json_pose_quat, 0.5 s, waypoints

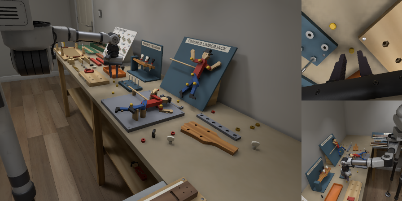R 717 328 46, 0 1 -100, -79 61 0, 26. Base. Camera 122 -712 440, 60 68 -43, 77 -64 5
{"arm": {"position": [0.717, 0.328, 0.046], "rotation": [0.003, -0.443, 0.897, 0.002], "gripper": 0.026}, "base": [0.000, 0.000, 0.000]}

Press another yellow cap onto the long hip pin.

{"arm": {"position": [0.716, 0.325, 0.033], "rotation": [0.005, -0.443, 0.896, 0.002]}}
